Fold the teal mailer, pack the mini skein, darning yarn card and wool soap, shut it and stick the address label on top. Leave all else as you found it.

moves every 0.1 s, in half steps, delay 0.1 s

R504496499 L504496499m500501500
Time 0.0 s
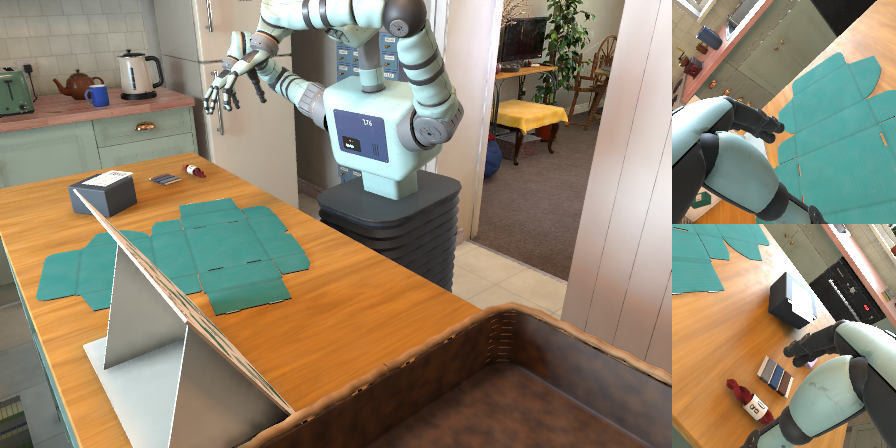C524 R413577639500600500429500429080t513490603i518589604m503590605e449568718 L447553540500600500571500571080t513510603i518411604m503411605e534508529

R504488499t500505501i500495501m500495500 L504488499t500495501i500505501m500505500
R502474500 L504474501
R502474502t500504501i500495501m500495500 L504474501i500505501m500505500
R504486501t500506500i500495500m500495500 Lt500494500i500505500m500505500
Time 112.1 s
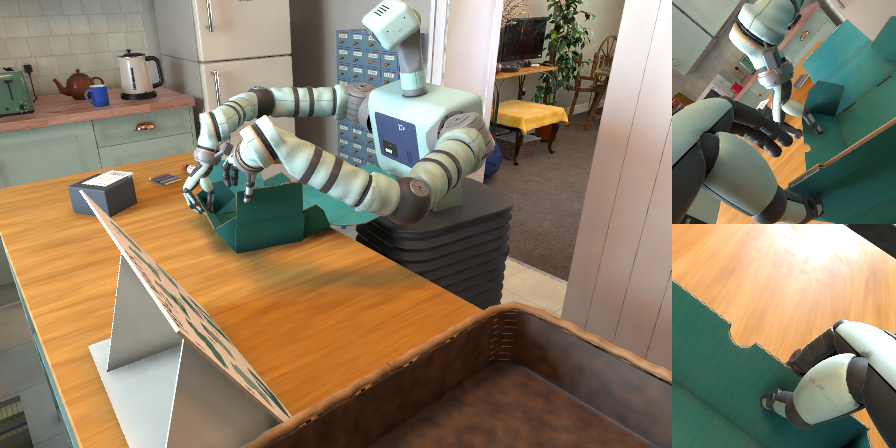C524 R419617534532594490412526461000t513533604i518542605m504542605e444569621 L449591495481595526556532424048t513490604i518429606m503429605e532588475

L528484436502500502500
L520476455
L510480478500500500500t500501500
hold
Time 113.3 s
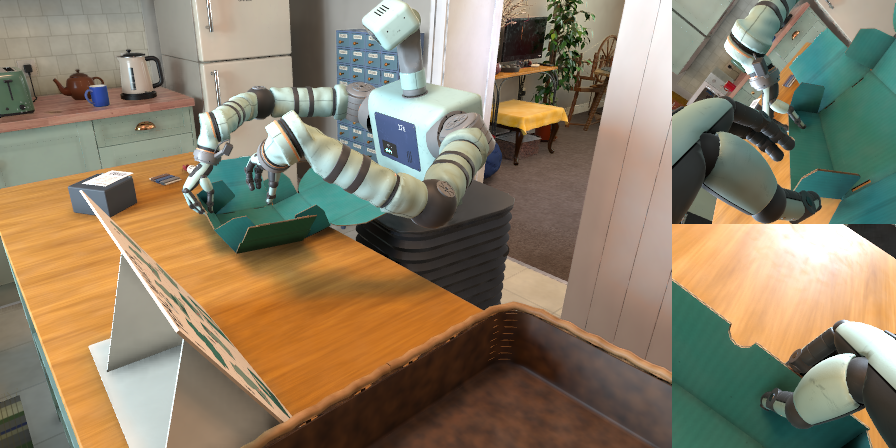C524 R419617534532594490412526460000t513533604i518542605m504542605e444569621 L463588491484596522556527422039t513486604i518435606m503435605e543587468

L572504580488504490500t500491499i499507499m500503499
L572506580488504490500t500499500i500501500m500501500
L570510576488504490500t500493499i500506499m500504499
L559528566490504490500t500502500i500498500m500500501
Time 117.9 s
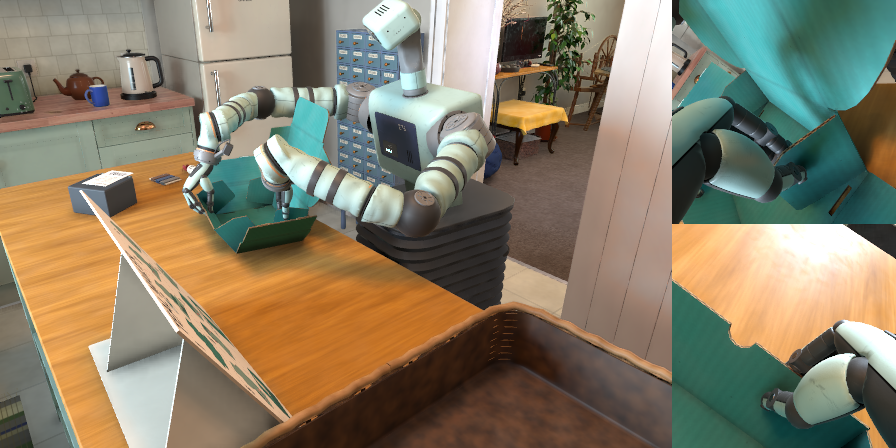C524 R419617534532594490412526460000t513533604i518542605m504542605e444569621 L468612514499600509516509402000t514465603i518456605m504456606e537594473

hold
R500498502 Lt504467479i498524485m501516490
hold
hold
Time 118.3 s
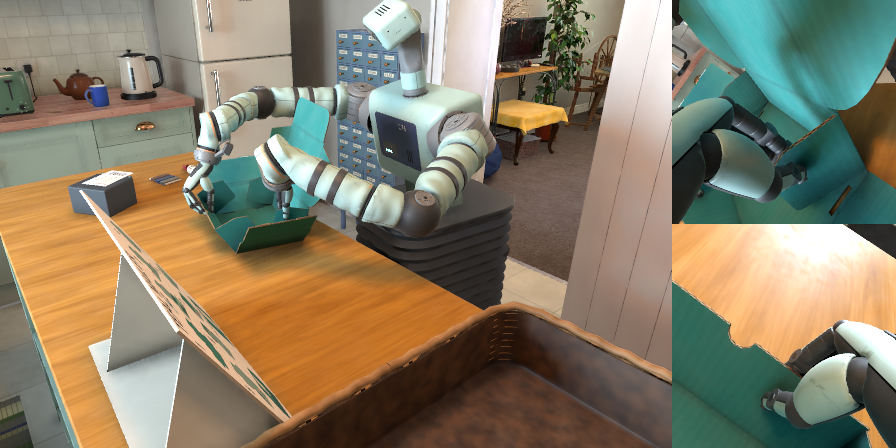C524 R419617534532594490412526460000t513533604i518542605m504542605e444569621 L469612514499600509516509402000t514465603i518456605m504456606e537594473

hold
R500498502 L500504500
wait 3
Rt503533481
R500502502t501517493i499487494m500494497 L500504502
R502506500500498498500t500499500i500501500m500500501
R502506500502498498500m500501500
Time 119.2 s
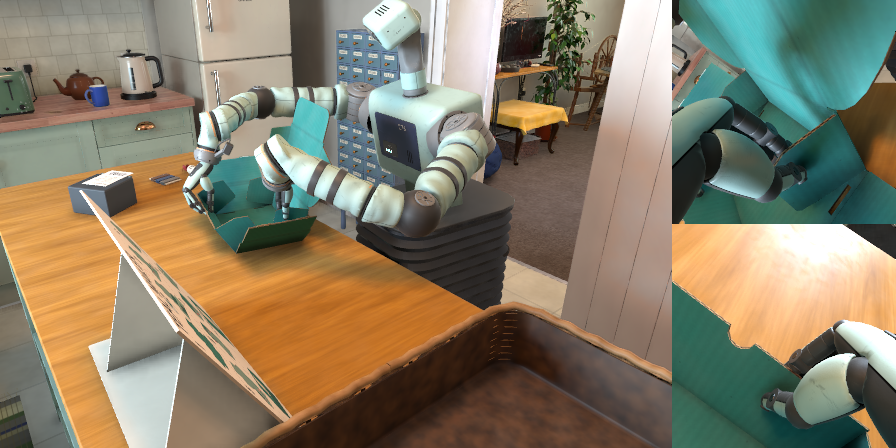C524 R419617534532594490412526461000t513533604i517542605m504542605e444569621 L469612514499600509516509402000t514465603i518456605m503456606e537594473

R500504502t501499500i503502500m500502500 Lt503467480
Rt500498500i501502500m500502499
R500498502500498498500t500497500i500503500m500503500
Rt500491500i500511499m500511499
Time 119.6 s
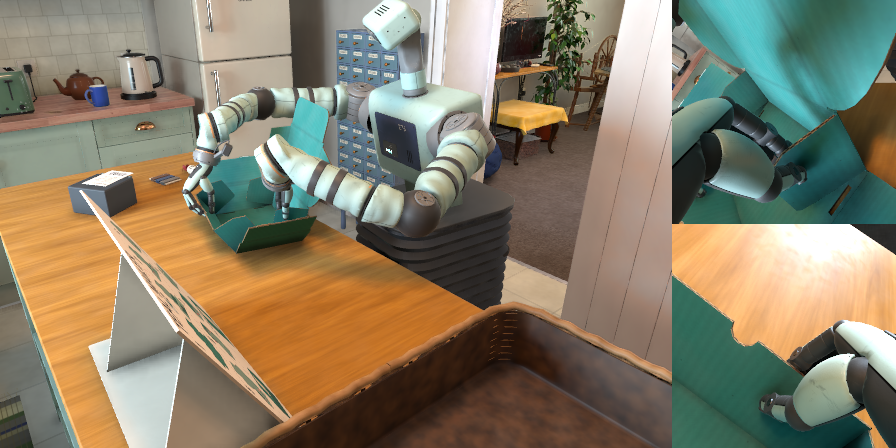C524 R419617534533594491412527460001t513531604i518545605m504544606e444569620 L468612514499600509516509402000t514465603i518456605m503456606e537594473

R498496500502498498500t500485500i500515500m500514500
Rt500482501i500518500m500515500
R498492500t500481500i500519500m500519500
R487472496t500482500i500518500m500519500
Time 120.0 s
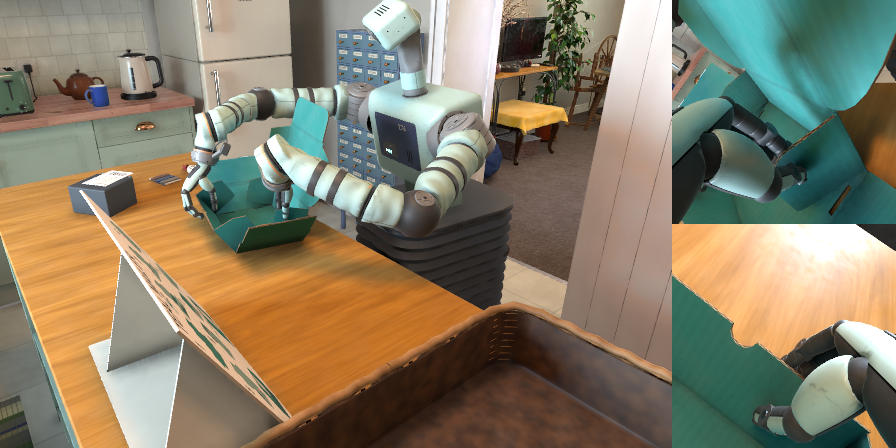C524 R419617534535593492414529459027t513518604i518559605m504557605e444569620 L468612514499600509516509402000t514465603i518456605m503456606e537594473

R476450492t500481500i500519500m500521500
R489430496498500502500t500482499i500518499m500520500
R507420505497498505500i500513499m500515500
R515432515496494509500 L502504502t503467480m502516489
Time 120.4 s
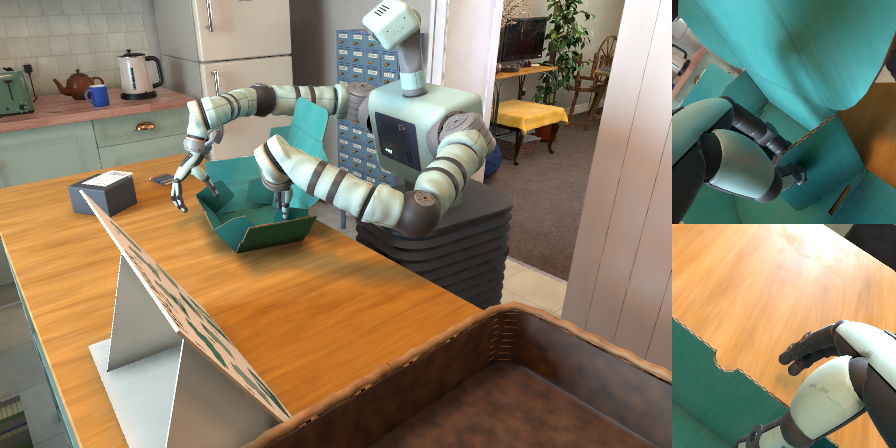C524 R416608532534594492413528459073t513495605i518582606m504581606e445565617 L468612514499600509516509402000t514465604i518456605m503456606e537594473

R513452526494490509500
R506470531492480512500
R500484535492472512500
R495488538490468512500
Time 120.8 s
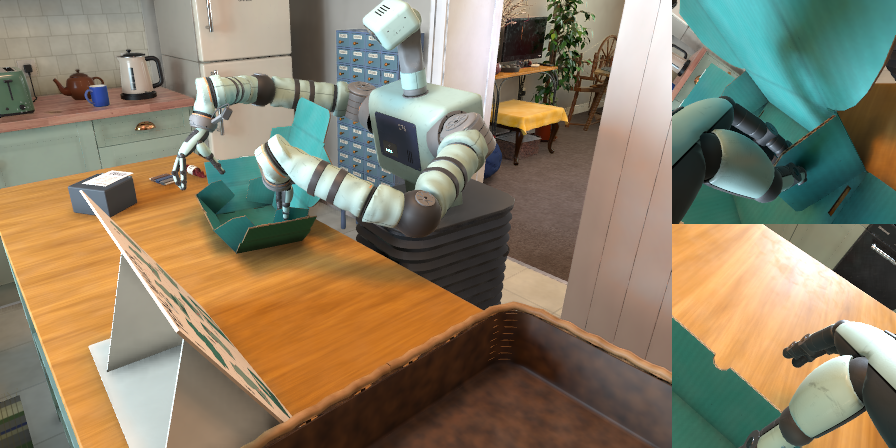C524 R418596537528596490416519450080t513490603i518588605m504589606e444561626 L469612514499600509516509402000t514465604i518456605m503456606e537594473

R493490540490468512500
R494490542490468514500
R494490542490468514500
R493488540490468512500
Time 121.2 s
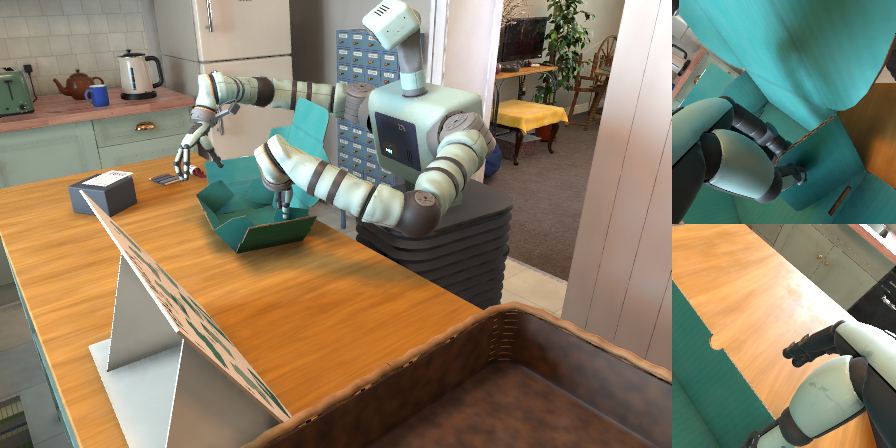C524 R416595546520597489429506430080t513490603i518587605m504589606e442564638 L469612514499600509516509402000t514465604i518457605m503456606e537594473

R495488540490468512500
R495490540490466512500
R493492540490466512500
R493490540490468514500
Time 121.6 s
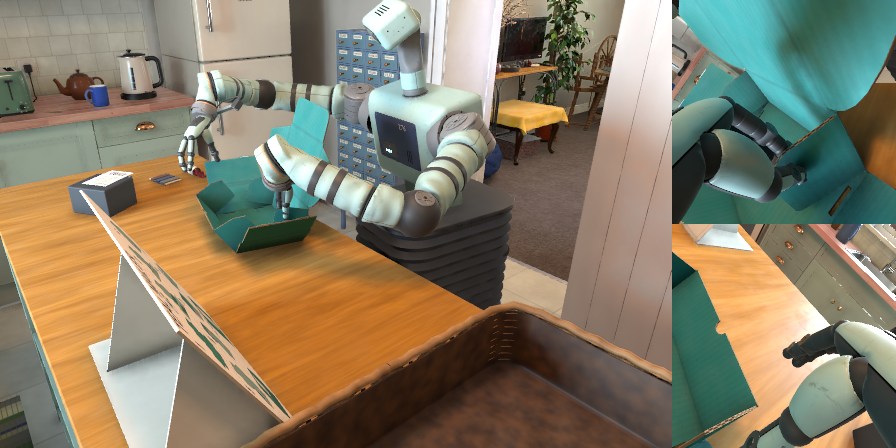C524 R415592554513598485449494414080t513490603i518587605m504589606e442568649 L469612514499600509516509402000t514465604i518457605m503456606e537594473

R493490540490468514500
R493490540492468512500 Lt502468480
R495490540492468512500
R493490540490468514500
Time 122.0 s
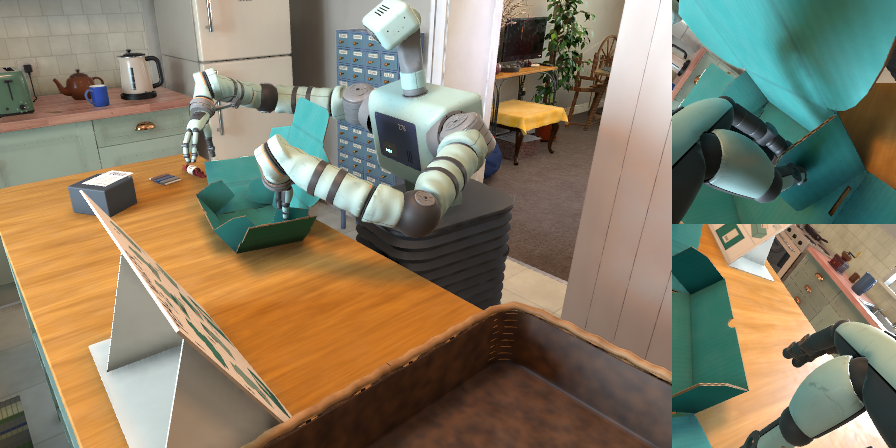C524 R413591563507598480473483405080t513490603i518587605m504589606e444573657 L469612514499600509516509402000t513465604i518457604m503456606e537594473

R493492540490468514500
R495492538490468512500
R494492534492472512500
R497494519495484507500 Lt503468481m502517488
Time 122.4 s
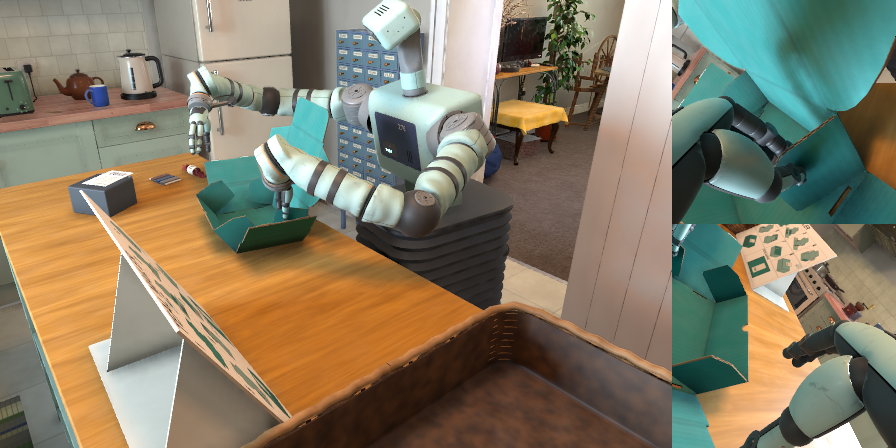C524 R411589572503596474498474403080t513490603i518587605m504589606e445577663 L469612514499600509516509402000t513465603i518457604m503456606e537594473

hold
hold
hold
hold
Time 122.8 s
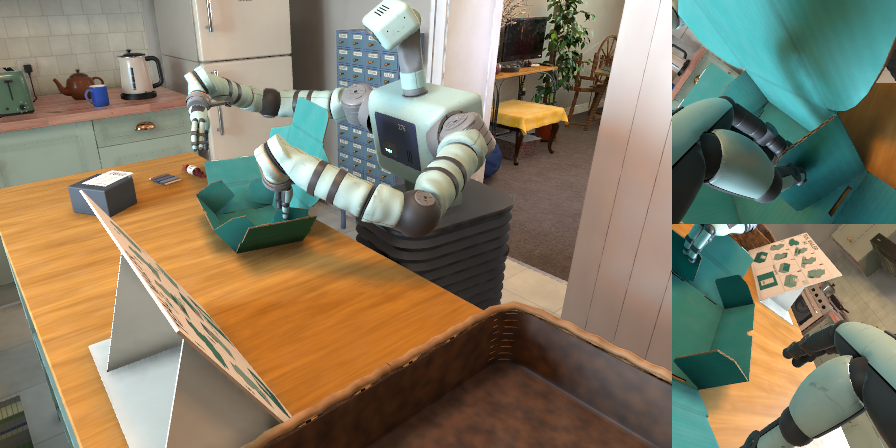C524 R410588574502596472506472404080t513490603i518587605m504589606e446578664 L469612514499600509516509402000t513465604i518457604m503456606e537594473

hold
R502498498
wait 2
R502498500
hold
R500512502500498500500
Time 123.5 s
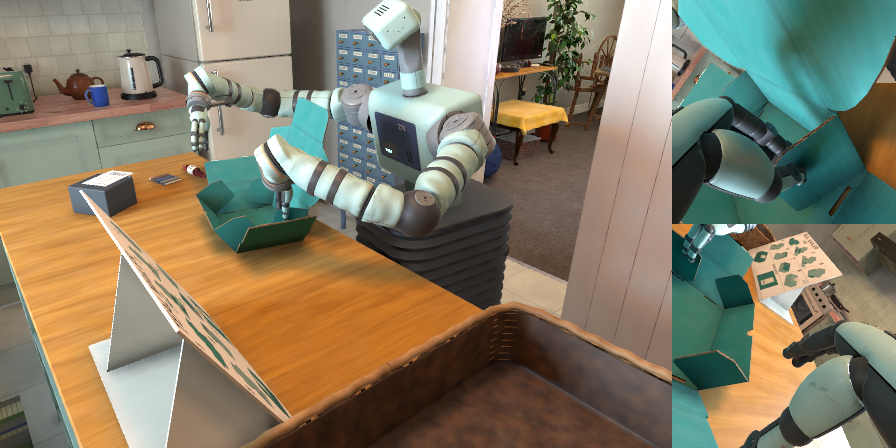C524 R411589574502596472506472404080t513490603i518587605m504589606e446578664 L469612514499600509516509402000t513465604i518457604m503456606e537594473

R501538506498496500500
R504550501496496499500
R510544488496496499500
R518514466e494510481
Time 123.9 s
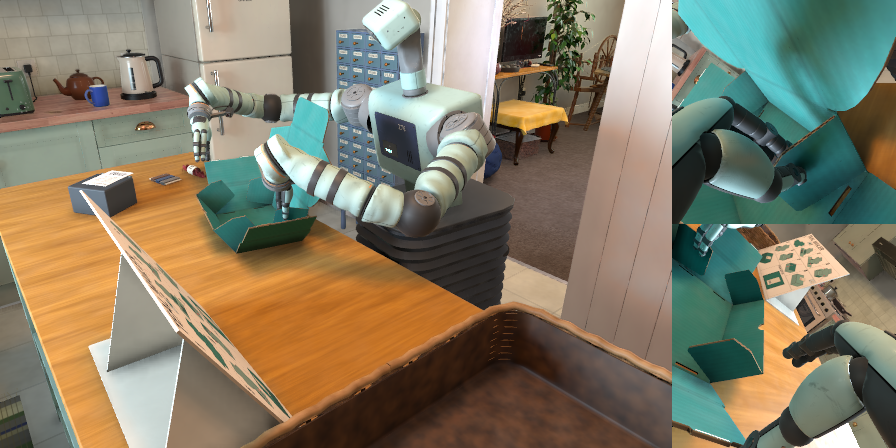C524 R411597574503595470508470405080t513490603i518587605m504589606e446582665 L469612514499600509516509402000t513465604i518457604m503456606e537594473

R528476442e487486462
R534454424e484478450
R537454416498500500500
R534466420500504502500
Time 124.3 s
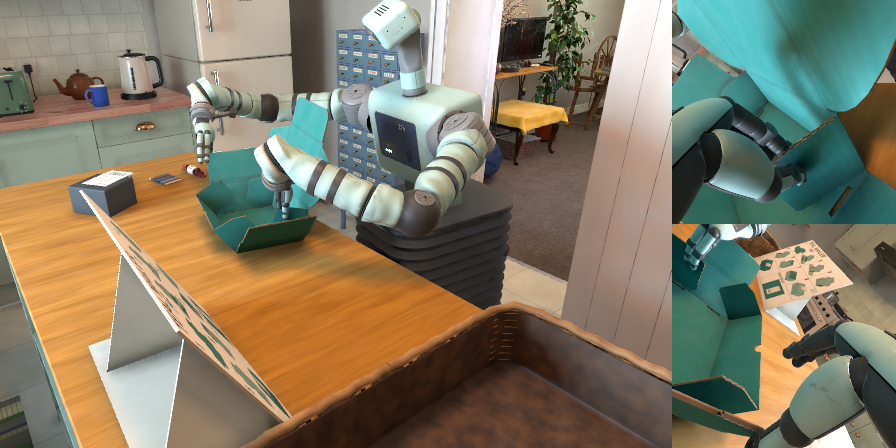C524 R417592560503595470509470405080t512489603i518587605m504589606e444581658 L468612514499600509516509402000t513465604i518457604m503456606e537594473

R531482425506508501500t501502501
R525496436512512500500t501502501 L500506500
R517506448516516501500 L498510498
R511514459520520500500 L495514497
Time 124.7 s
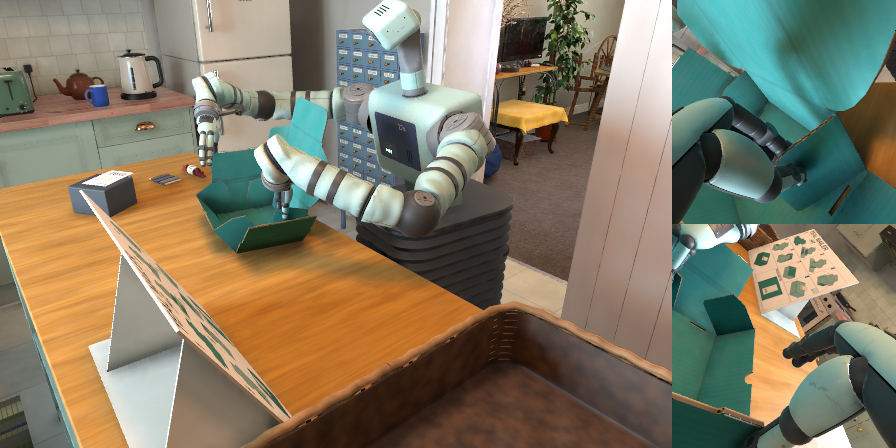C524 R422590545501597476502476403080t513490603i518587605m504589606e442576645 L468612514499600509516509402000t513465604i518457604m503456606e537594473

R505520464524522499500 L493516497
R501522473526522499500 L493518497
R497522482524524497500 L495520495
R492522491522528496500 L497518496
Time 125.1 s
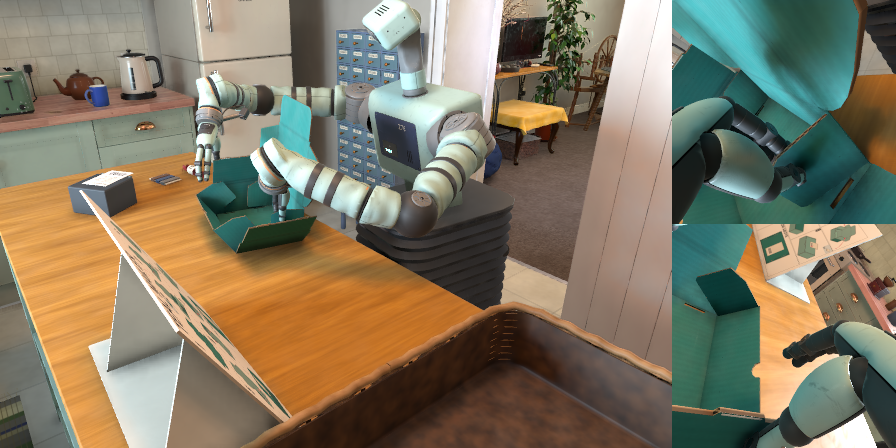C524 R423595539500600495486495401080t512488603i518587605m504589606e442570634 L466613514499600509516509402000t513465604i517457604m503456606e536595474

R490524500519528494500
R489524506519528494500
R485524509519530494500t502504501
R487524507519528494500 Lm502518487
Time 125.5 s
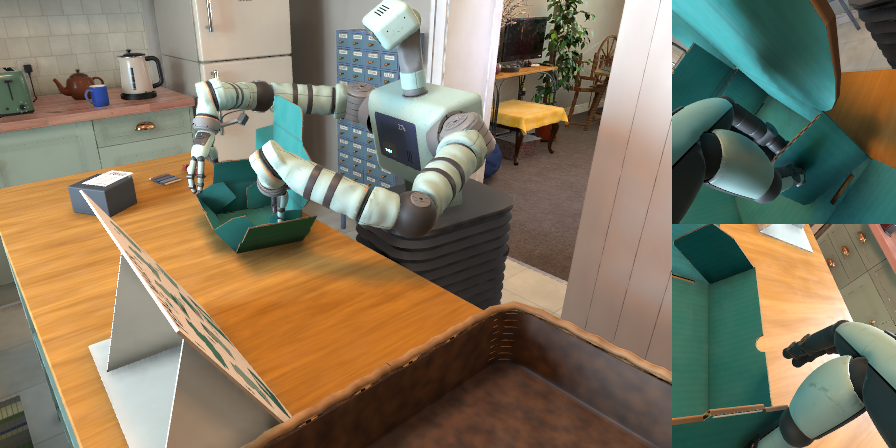C524 R420600540505599510465512407080t512487602i518587605m504589606e443566628 L466614514499600509516509402000t512466604i517457604m503456606e535595474

R491526506521524492500t503505502
R493528503522518490500
R496530501526512487500t504507503
R504524499520498488500t504508503
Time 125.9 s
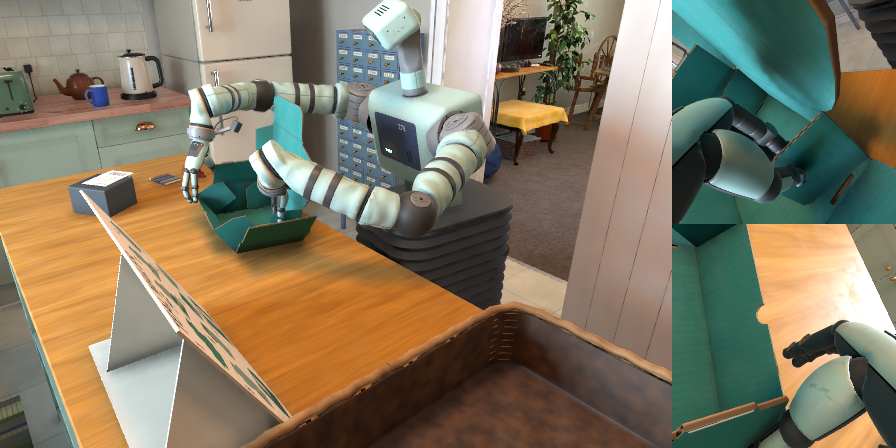C524 R418606542515595526452530417080t512486602i518587605m504589606e444564621 L466614514499600509516509402000t512466604i517457604m503456606e535595474

R511514496505482495500t504509503
R515506495496470501500t504509503
R518504497492466501500t504510503i500502499
R518504497492466501500t504511503i501502499
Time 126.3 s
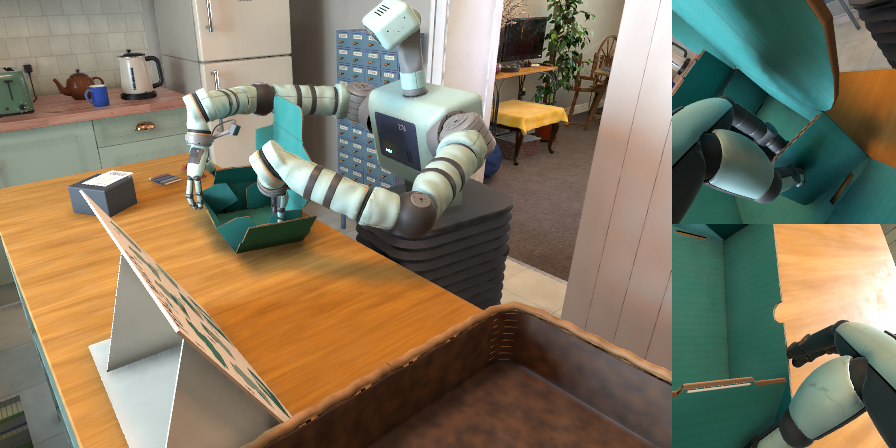C524 R420608541513593533466536413080t512486602i517587605m504589606e446565615 L466614513499600509516509402000t512466604i517457604m503456605e535595474

R518504497492466501500i501503499
R519506494492466501500t504511504
R519506494492466501500t503511504
R520506496492466500500t503512504i501503499
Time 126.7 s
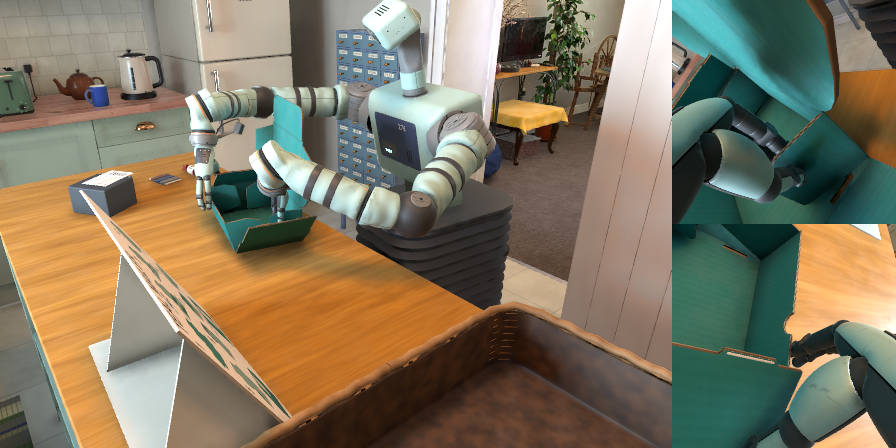C524 R423608540504595531488532406080t513487602i518589604m504589606e445568617 L466614513499600509516509402000t512466604i517457604m503456605e535595474

R518506497492466500500
R514508497490472500500t503512503i501501500
R510512498488486500500i501500500
R506512499487496498500
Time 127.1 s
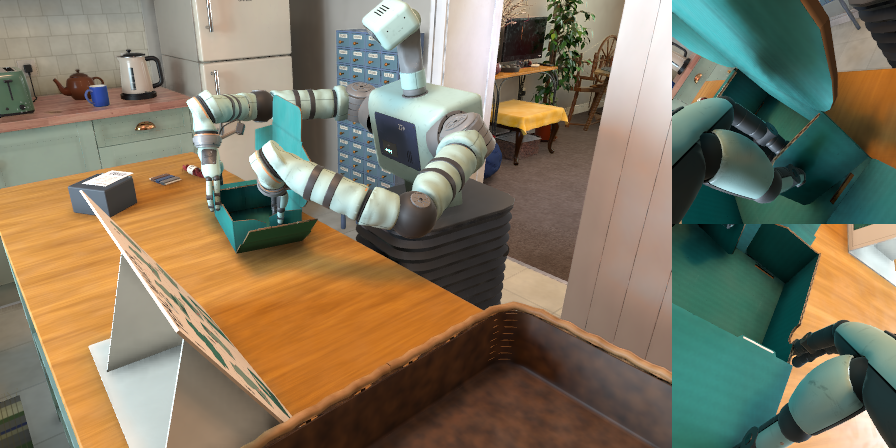C524 R426609539498596527508527404080t515490604i517591603m504589606e445571617 L466614513499600509516509402000t512466604i517457604m503456605e535595474

Rt500509503i501498501
hold
Rt499507502
Ri502497501
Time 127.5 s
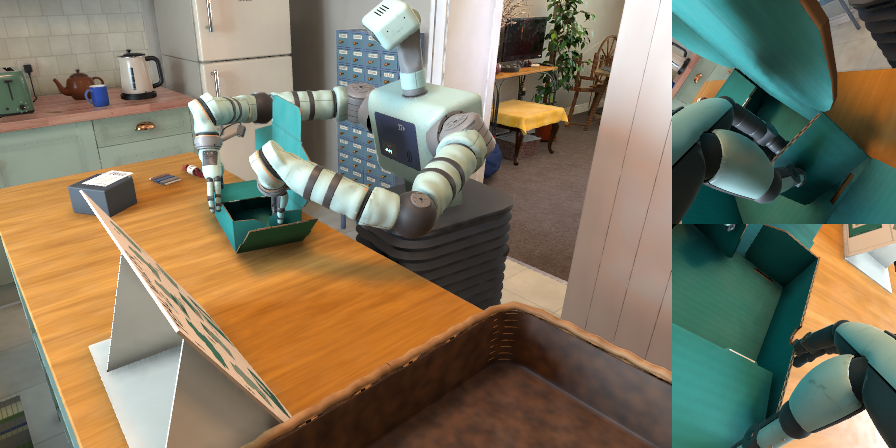C524 R426610539498597523509523403080t515492604i517591603m504589606e444573619 L466614513499600509516509402000t512466604i517457604m503456605e535595474

Rt499506502
Rt498506501 L502498500500500500500
Rt498505501 Lt505468482
hold
Rt498504502
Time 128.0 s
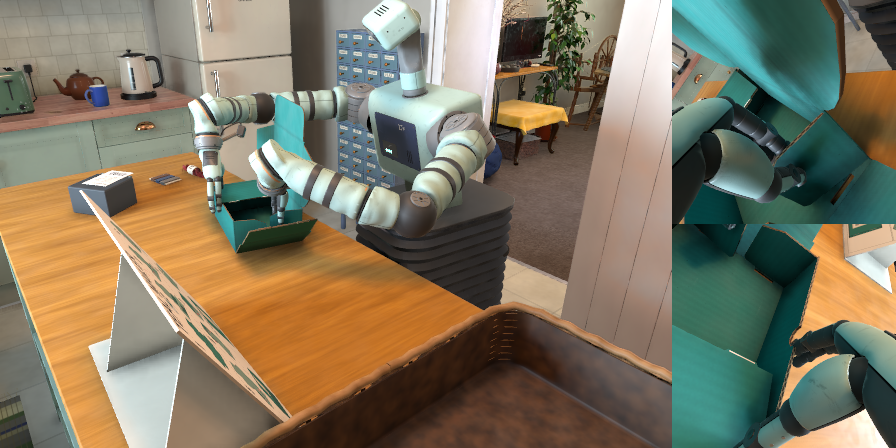C524 R426610539498597523508523403080t514492604i518589604m504589606e444573620 L466614513499600509516509402000t513466604i517457604m503457605e535595474

L500498502500500500500
Rt498504501
Rt498504501
Rt498504501
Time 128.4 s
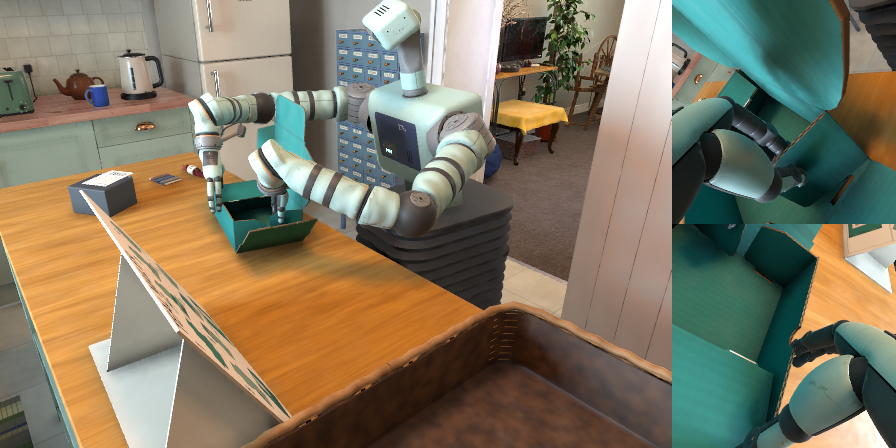C524 R426610539498597523508523403080t513491604i518589604m504589606e444573620 L466614513499600509516509402000t513466604i517457604m503457605e535594474

Rt498504501
L500498502500500500500
Rt498503501
Ri501500500
Ri501499500
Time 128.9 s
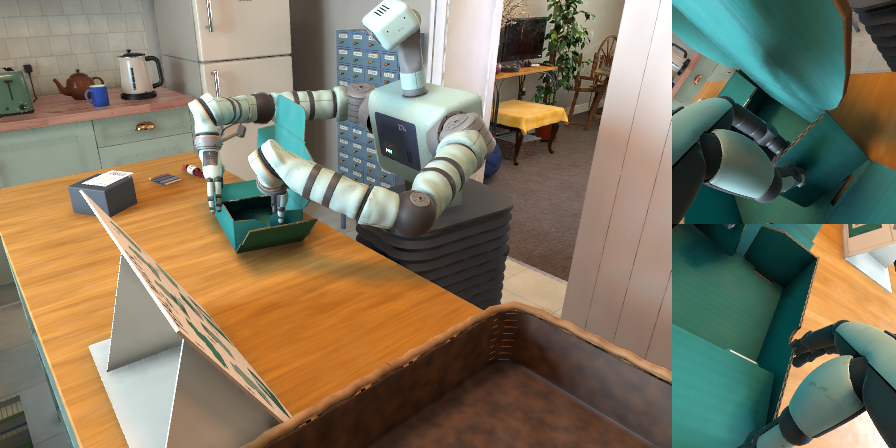C524 R426610538498597523508523403080t513490603i518589604m504589606e444573620 L466614513500600509516509402000t513466604i517457604m503457605e535594474

Ri501498500 L500500502t502479490i499514492m501511493
Ri500498500 L502508500498498502500t500496499i500503499m500502499
Rt497503501i500497501 L502512500t500501500i500499500m500499500
Ri500496501 Lt500502500i500499500m499499500
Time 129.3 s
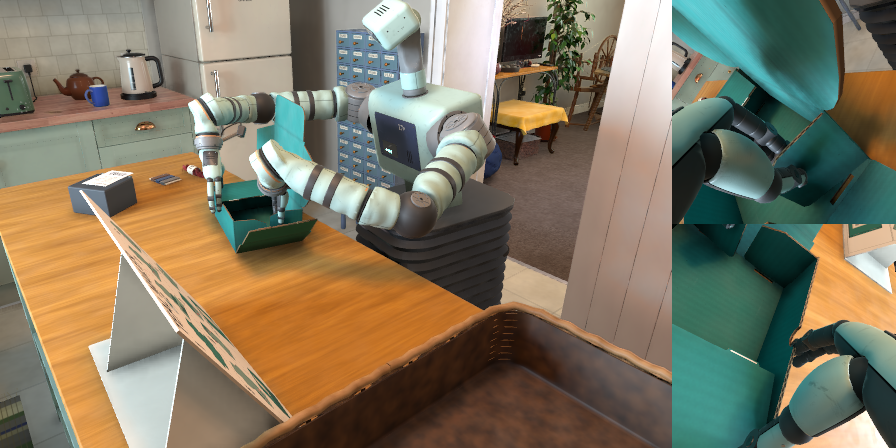C524 R426610539498597523508523403080t513490603i518587604m504589606e444573620 L466614513499600509517509402000t513467604i517456604m504456605e535595474

Ri501495502 L502504502t500501500i500498500m500498500
Ri501494502 Lt500502500i500498500m500497500
Ri501494502 L500496502t500507500i500491501m500491500
Rt498506502i501494502 L500494502t500513500i500486501m500486500
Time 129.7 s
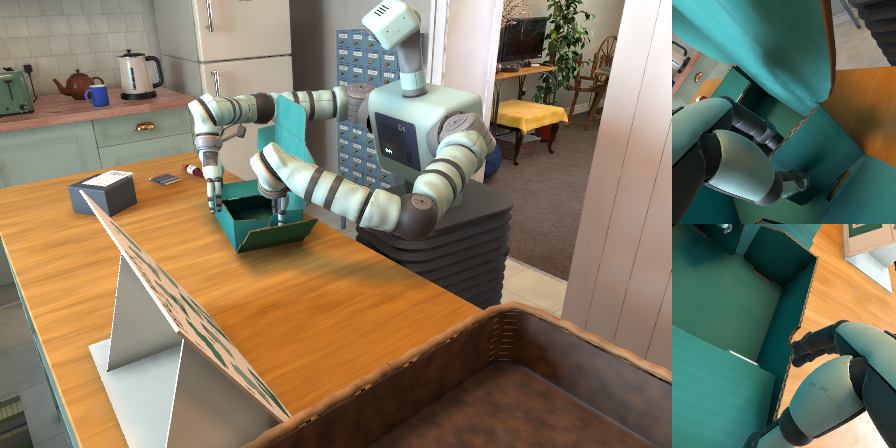C524 R426610538498597523508523403080t512488603i518584605m504589606e444573620 L466615513499600509517509402003t513470604i518454604m503454605e536596474

Ri500495501 L502484500502496500500t500516500i500481501m500485500
L500458492504490499500t500518500i500480500m500483500
Rt499506502i500498500 L500438480508486500500t500518500i500481500m500481500
Ri500501500 L507440460510482500500t500519500i500481500m500480500
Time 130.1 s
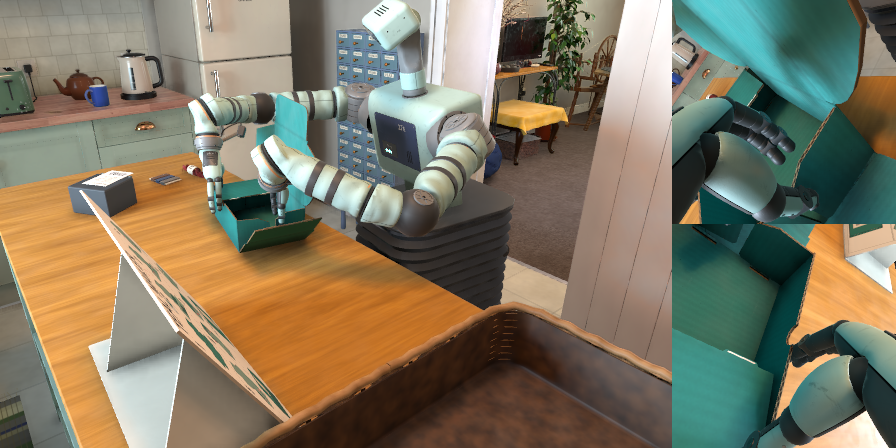C524 R426610538498597523509523403080t512489603i518579607m504589606e444573620 L466609512498599511522511403040t513487605i518433606m503436605e536593473

Rt499506502 L517452440510480500500t500519499i500482499m500480500
Ri500501500 L524468424510480500500t500515498i500487498m500484499
Ri500501500 L529480417512480500500i500493498
Rt499506502i500501499 L529486417512480498500i500497499m500495500
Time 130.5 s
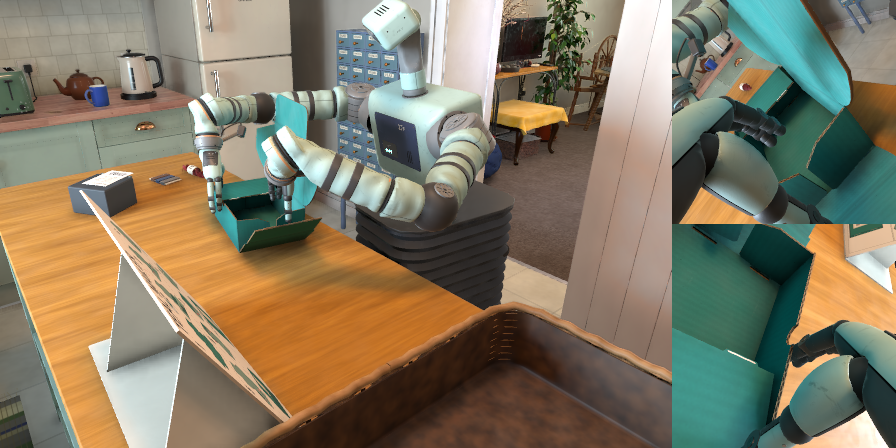C524 R426610539498597523509524403080t512489603i517581607m504589606e444573620 L470600497496598519536519409080t512508604i518413605m503413605e543588468

Ri500502499 L529486417510482498500
Rt499507502 L531486417508482499500
Ri501503499 L529484419508482500500
L528486423510482500500
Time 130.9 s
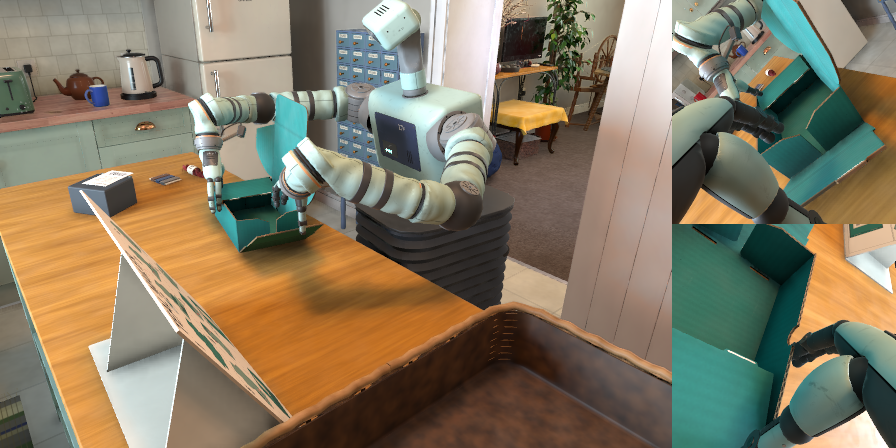C524 R426610539498597523509524403080t512489603i517583606m504589606e444573620 L476597479493596526549526417080t512510603i518411604m503410606e553586464

Ri501501500 L524488434508484499500
Ri500499500 L517490452506488499500
L511492471502492500500
Ri500498501 L506494489
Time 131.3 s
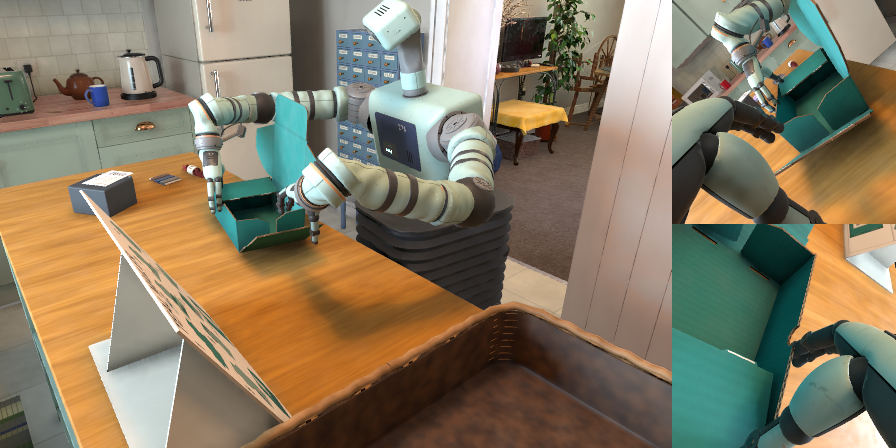C524 R426610538498597523509524403080t513489603i518583605m504589606e444573620 L481595465490594531557531424080t512510603i518411604m503410606e558584463

Rt500506502i500498501
Ri500497501
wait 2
L501498504
Rt499506501i501499500 L501498506
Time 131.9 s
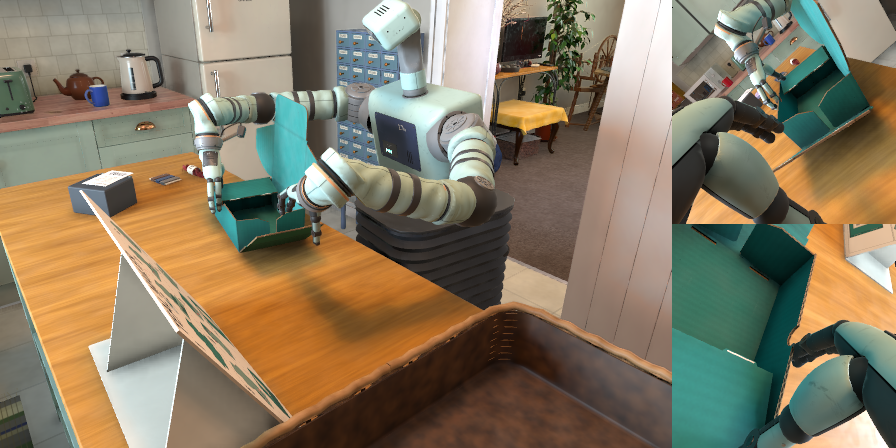C524 R426610538498597524509524403080t513489603i517581606m504589606e444573619 L481595464490595531558531425080t512510603i518411604m503410606e559583463

hold
hold
hold
hold
Rt499506502
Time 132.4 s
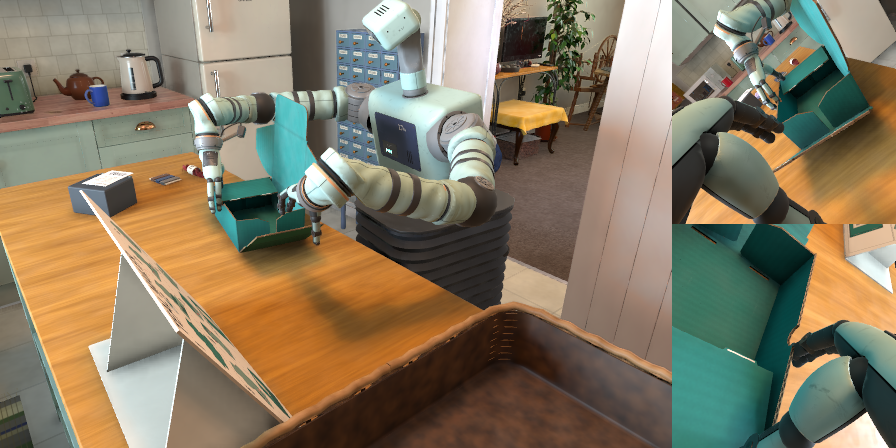C524 R426610538498597523509524403080t513490603i517581606m504589606e444573619 L481595465490595531558531425080t512510603i518411604m503410606e559583463

hold
Ri501498501
hold
hold
Ri500498500
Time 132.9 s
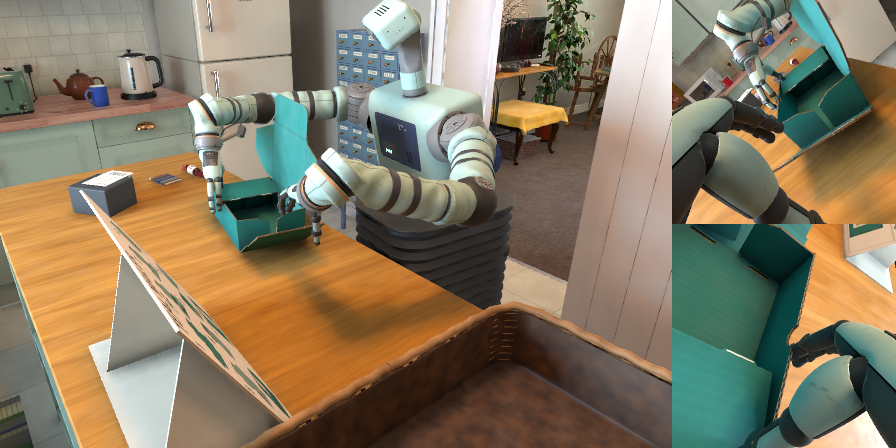C524 R426610538498597524509524403080t513490603i518580606m504589606e444573619 L482595465490595531558531425080t512510603i518411604m503410606e559583463

Ri500499500
L501498504
L505516505502498500500
Rt498505502 L511540506502496502500
Ri501500500 L516558509505496503500
L515566515505496503500
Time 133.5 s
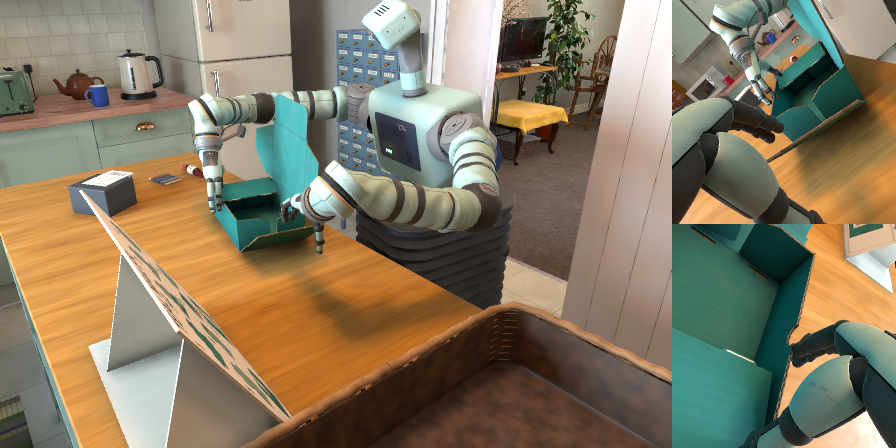C524 R426610538498597524509524403080t513490603i517581606m504589606e444573619 L483602465489594532559532426080t512510603i518411604m503410606e562587462

L500534533505500505500
Ri500501500 L479484551505506505500
L465458562504514501500
L462452566502518500500
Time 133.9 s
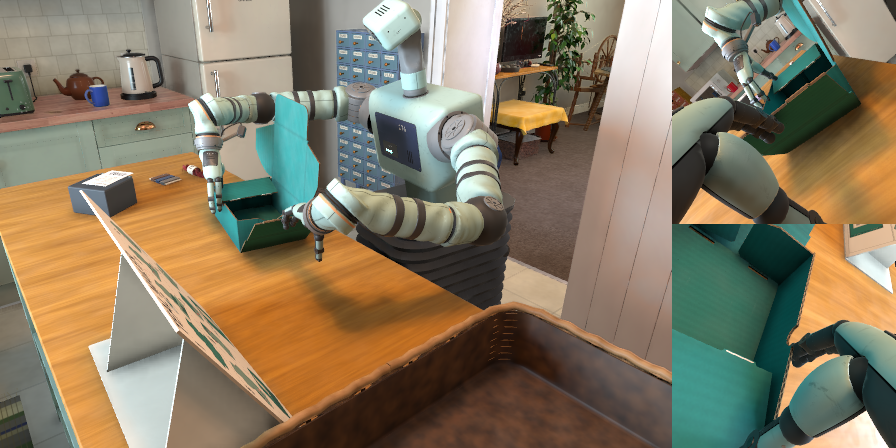C524 R426610538498597524509524403080t513490603i518582606m504589606e444573620 L481605473486592536556537426080t512510603i518411604m503410606e565593463

L461456564500518500500
L463464564500518502500
Rt498504501 L465472562500514502500m501500499
L467482561500512500500
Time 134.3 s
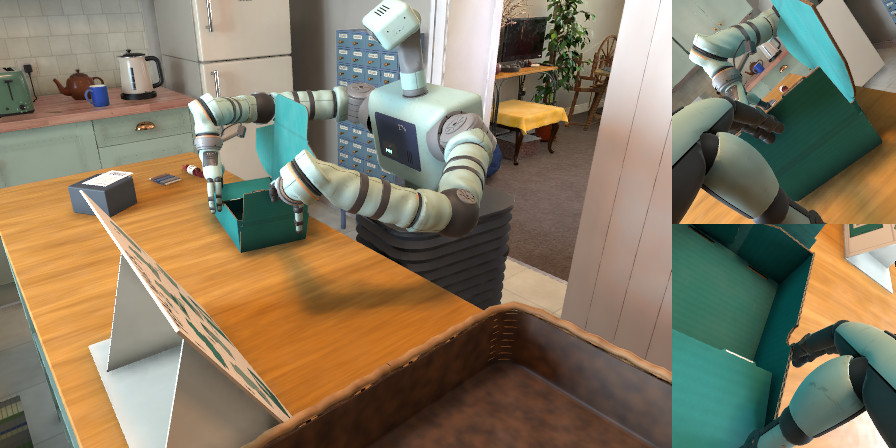C524 R426610538498597524509524403080t513490603i517582606m504589606e444573619 L473597487491592538546537419080t512510603i518411604m503410606e552590465

Ri500500499 L470490559500508500500
Rt499505501i500501499 L472496556500504500500
L476502554500502500500
Ri500501500 L477510551
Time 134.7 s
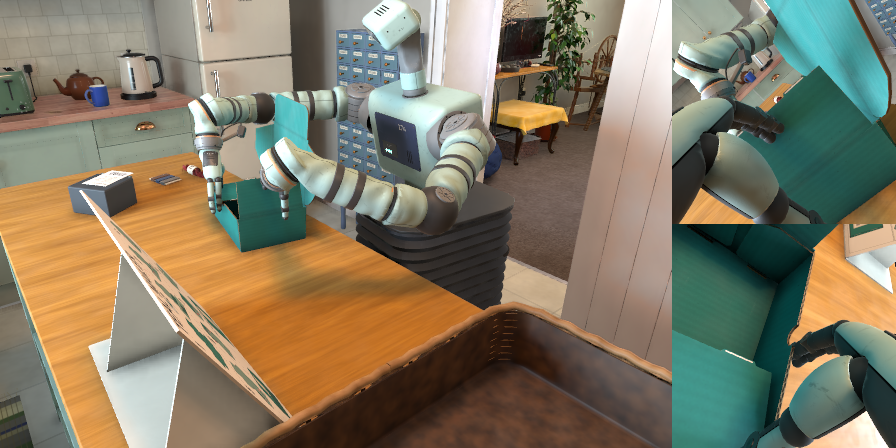C524 R426610538498597523509524403080t513489603i517582605m504589606e444573619 L466596499494592538541537417080t512510603i518411604m504411605e544590468

Ri500505500 L479518549496500499500m499498500
Ri500506499 L480526545493500497500
L485532538487502496500m499496500
L487536529480502494500m499496500
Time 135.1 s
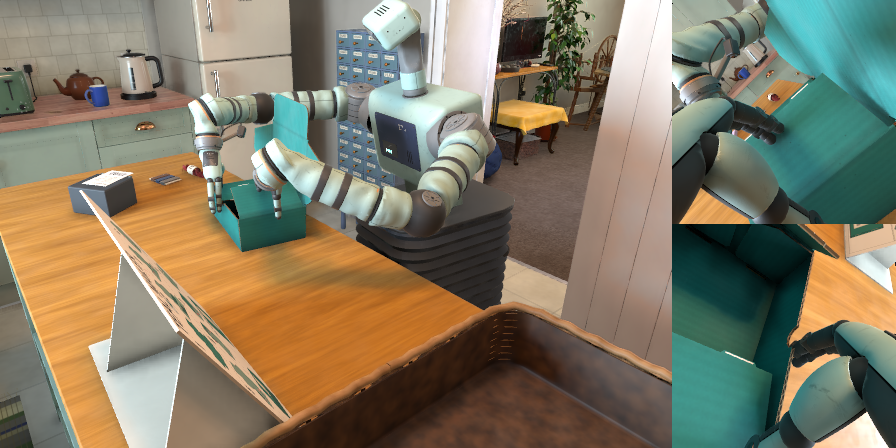C524 R426610538498597523509524403080t512489603i517588605m504589606e444573620 L461601509496594534541533415080t512510603i518411604m504412605e539593472

L491526518484502493500m500496500
Rt501506502
hold
Rt501507502
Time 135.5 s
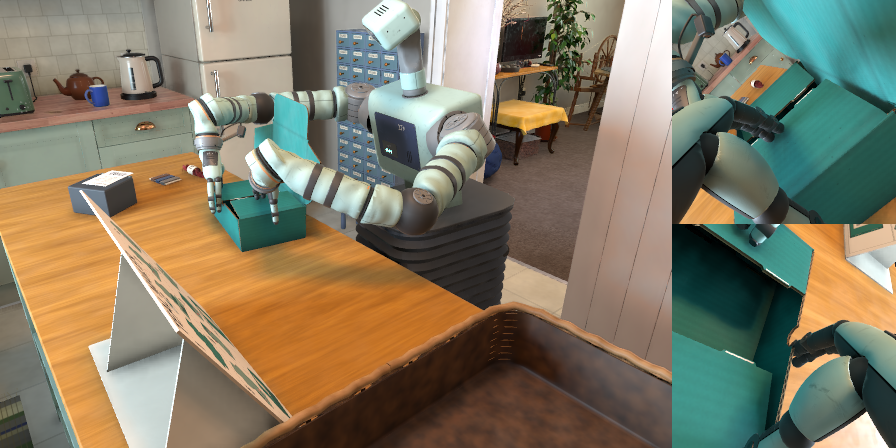C524 R426610539498597523509523403080t512489603i517589604m504589606e444573619 L460606511500596526541524412080t512510603i518411604m503408605e536593473

Rt501507501 L502500502
Lm500501500
L500500502t500490501i500509501m500507500
L499502504497498496500
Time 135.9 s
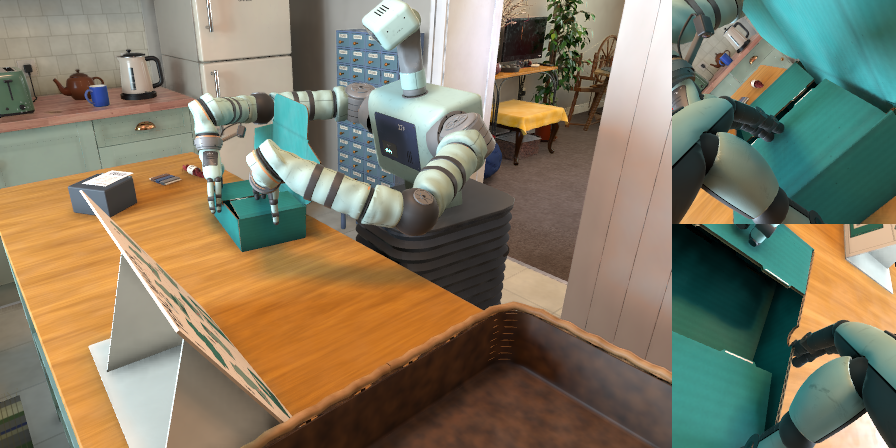C524 R426610539498597523509524403080t512491603i517589604m504589606e444573620 L460606511499596526541524412080t512510603i518411604m503408605e536593473

Rt501505501 L499506506495498495500t500490501i500508501
Rt501503500 L499508506495498495500t500492501i500506501m500507501
Rt501502500 L499508506495498495500t500493500i500506500m500507500
L499508506495498495500t500494500
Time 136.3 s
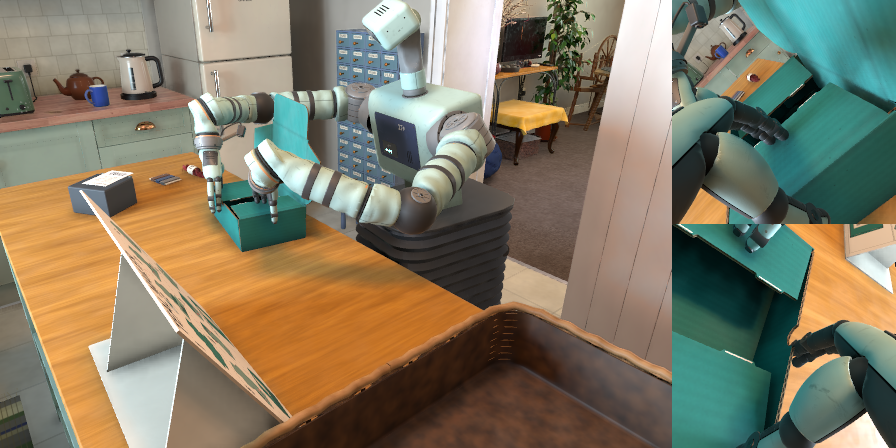C524 R426610539498597524509524403080t513492603i517589604m504589606e444573619 L459608512502597524543520412068t513498604i518422606m503414605e535593474

L499508506495498493500t500495500i500503500m500506500
Rt501503500 L499506506495498493500t500495500i500505500m500506501
L497506507495500495500t500494500i500505500m500506501
Rt501504501 L497506507495502495500m500506500
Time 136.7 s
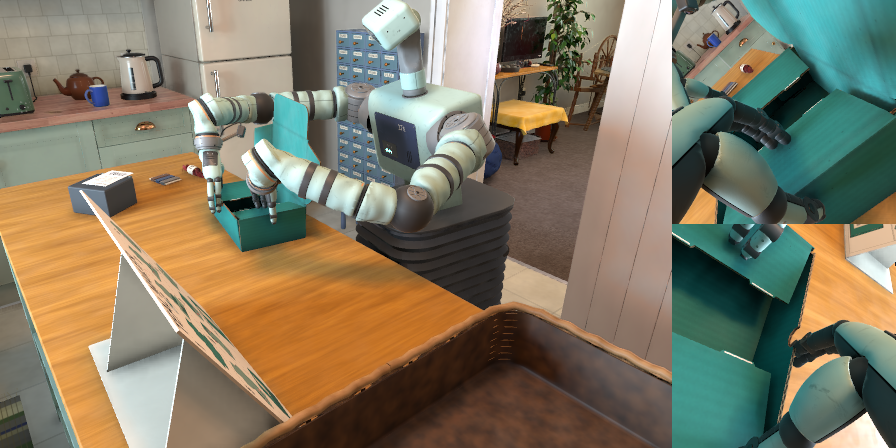C524 R426610539498597524509524403080t513491603i517589604m504589606e444573619 L459610513507598520545515412056t513492604i518427605m503420605e534592474

L499506506493502495500t500501500i500505500m500505500
Ri501500500 L499508506493500493500i500505500m500505500
L499510506495500493500i500505500m500505500
L501510504i500505500m500505500
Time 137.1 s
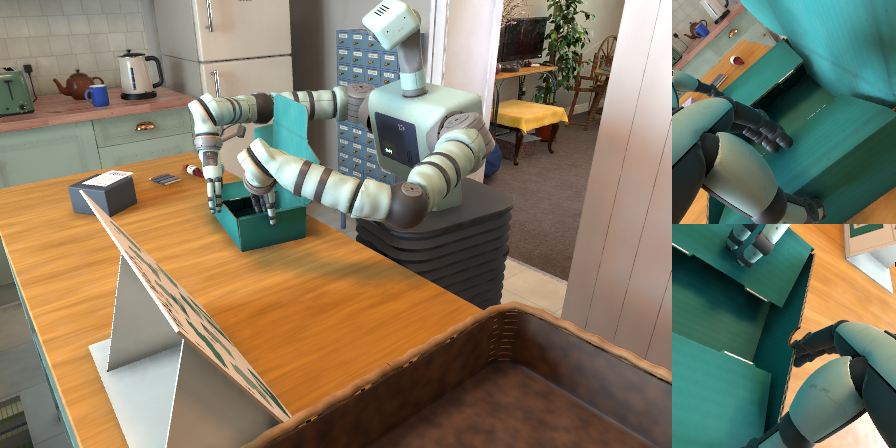C524 R426610538498597523509524403080t513490603i517589604m504589606e444573619 L459612514511598516545509411052t513493604i518432605m503425605e531590476

L502510500499502496500i500505500m500505500
L504514497499502496500t500491500m500502500
L504514497497500496500t500492500
L505516495497500496500t500491500i500504500m500501500
